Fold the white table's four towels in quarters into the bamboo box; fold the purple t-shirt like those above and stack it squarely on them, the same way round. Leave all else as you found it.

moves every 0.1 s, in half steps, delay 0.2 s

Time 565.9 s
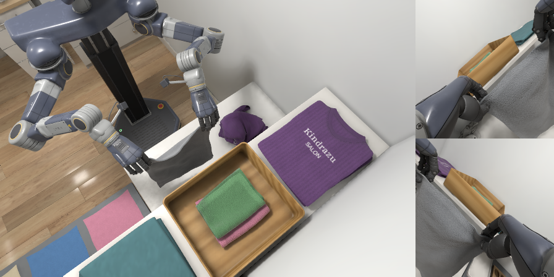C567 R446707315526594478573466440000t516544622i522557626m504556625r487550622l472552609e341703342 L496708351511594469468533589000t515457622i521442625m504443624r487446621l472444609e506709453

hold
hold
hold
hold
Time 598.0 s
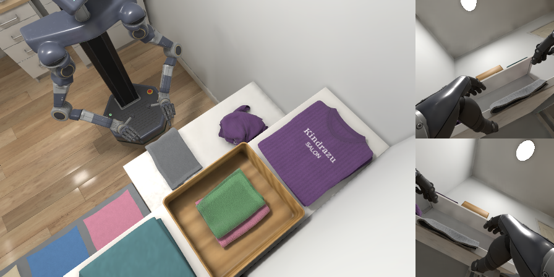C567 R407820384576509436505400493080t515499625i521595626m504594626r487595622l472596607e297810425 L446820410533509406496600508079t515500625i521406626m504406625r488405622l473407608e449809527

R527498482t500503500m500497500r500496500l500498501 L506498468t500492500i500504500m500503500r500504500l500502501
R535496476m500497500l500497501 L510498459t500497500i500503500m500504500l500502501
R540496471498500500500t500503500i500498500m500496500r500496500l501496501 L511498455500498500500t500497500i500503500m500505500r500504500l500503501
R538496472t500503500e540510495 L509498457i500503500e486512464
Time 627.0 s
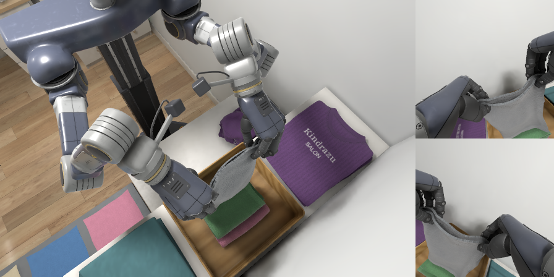C567 R500630277532595502568478430001t515536626i521553626m502550626r487547621l472549609e420651295 L525630300495594466433522571001t514462624i521447625m504445625r488451622l472448609e538648378

hold
L498498501500500500500
L498498501
hold
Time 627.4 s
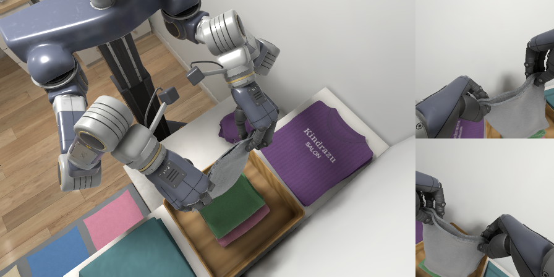C567 R498628279531595499570477433001t515536626i521553626m502550626r487547621l472549609e419649295 L522630303494593463431524568001t514462624i521447625m504445625r488451622l472448609e539648380

hold
hold
R497502503500500502500 L499504504500500502500
R500506502497500503500 L500510502499498504500
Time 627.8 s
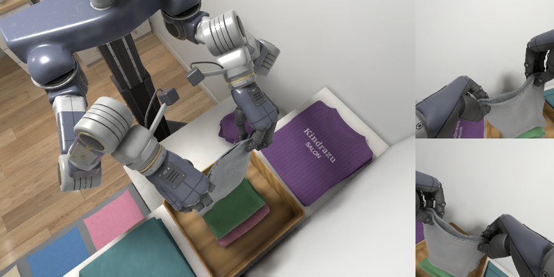C567 R498628279531595499570477433001t515536626i521553626m502550626r487547621l472549609e419649295 L522630303494593462431524568001t514462624i521447625m504445625r488451622l472448609e539648380

R503512497497498505500 L500520498497498505500
R506520493498498508500 L503528495496498507500
R511526488501498506500 L509532490501498506500
R514528483501500504500e502510500 L512532484503500505500
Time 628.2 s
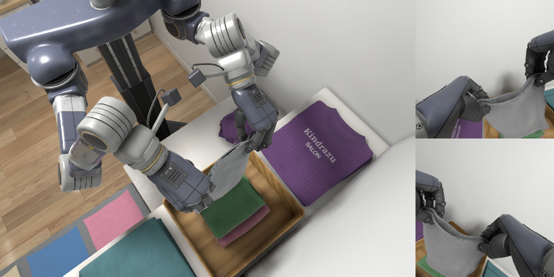C567 R499630278528596498572478434001t515536626i521553626m502550626r487547621l472549609e420650295 L522633303492592461430523567001t514462624i521447625m504445625r488451622l472448609e540653380

R513530479501502504500e498508500 L515532479503500505500
R512530474503502503500 L516530475503500505500
R514528475503502503500 L516528475501502502500
R516528477503504503500 L516528475503504503500
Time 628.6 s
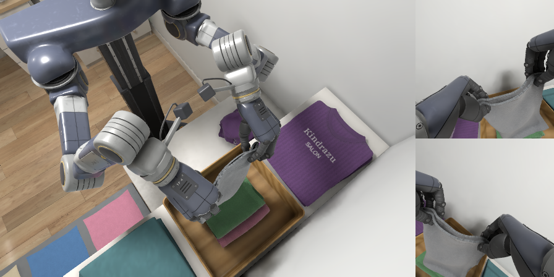C567 R502637274524597499572482433001t515535626i521553626m502550626r487547621l472549609e420652295 L526640298488592462428518567001t514462624i521447625m504445624r488451622l472448609e540658380

R515526479503504503500 L518526476503506503500
R515526479503504503500 L519526474503506503500
R513526479505504503500 L519526474503504503500
R513528479505504503500 L517526473503504503500
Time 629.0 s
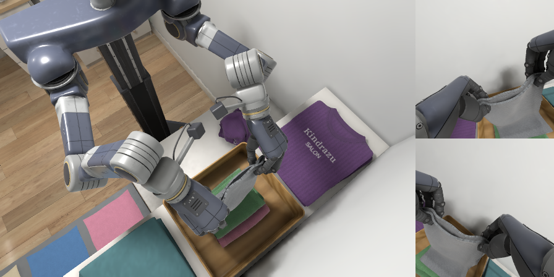C567 R505642269521598501571485431001t515535626i521553626m502550626r487547621l472549609e422653296 L530646293485592465430515570001t514462624i521447625m504445624r488451622l472448609e539660380

R514526477504506501500 L517526473504504501500
R514528477503506503500 L518526476506504501500t503479492e495498495
R513528479503504503500 L518526476505504503500e495496495
R513526481503504503500 L516524475503504503500
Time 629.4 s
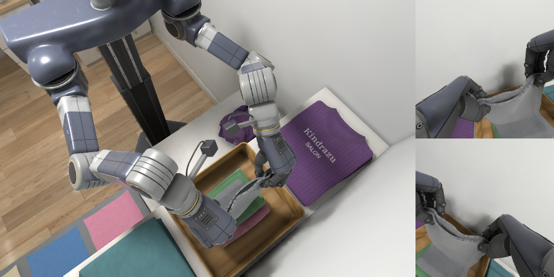C567 R510649262519598505568490428001t515535626i521553626m502550626r487547621l472549609e426653298 L535653286482593469432511573001t514462624i521447625m504445624r488451622l472448609e538662378

R513526481504506501500 L516526475503504503500m500506498r500501500l500501500
R511528480504506501500 L518526476503506503500
R512530478503506503500 L516528475503506503500i499512495
R513528479503506503500 L516528475504504501500
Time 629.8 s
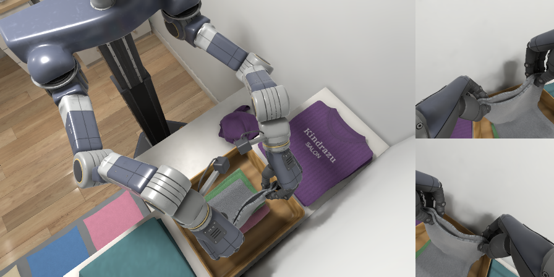C567 R513656257517598507566494425001t515535626i521553626m502550626r487547621l472549609e428653299 L539659280478594474435506576001t514462624i521447625m504445625r488451622l472449609e536661376

R513528481504504501500 L518526476504504501500
R511528482504504501500 L516526475503504503500
R508526483503506503500 L513524479503504503500
R509522488 L510520484502504500500
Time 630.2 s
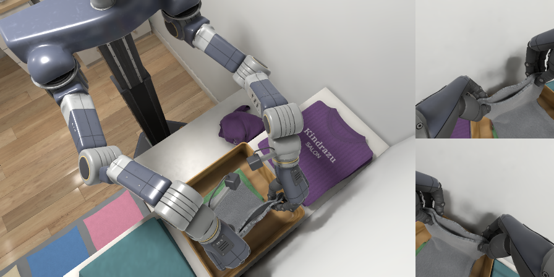C567 R516663252516598510563498423001t515535626i521553626m502550626r487547621l472549609e432652301 L543666274475594478438502578001t514462624i520447625m504445625r488451622l472449609e533660372

R504514493502502500500 L507514489
R500508498502502500500 L503508495500502500500
hold
hold
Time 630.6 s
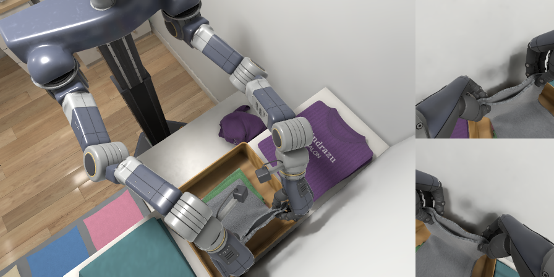C567 R519667249514598512561501421001t515535626i521553626m502550626r487547621l472549609e435651303 L546670270474594480440500580001t514462624i520447625m504446624r488451622l472449609e531659370

R497498503
hold
hold
hold
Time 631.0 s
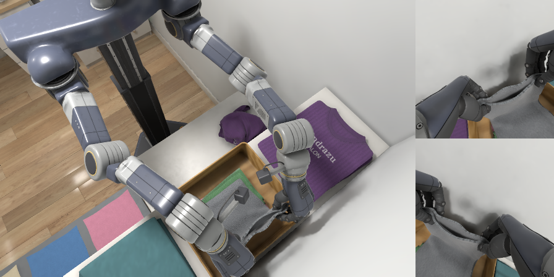C567 R519668249514598512561501421001t515535626i521553626m502550626r487547621l472549609e435651303 L546670270474594480440500580001t514462624i520447625m504446624r488451622l472449609e531659370

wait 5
R495504505 L497502503502500500500
R492510506500502498500 L495506505502502499500
R490518508503504495500 L490510506503504495500
R487526511504504493500 L489514510504504493500
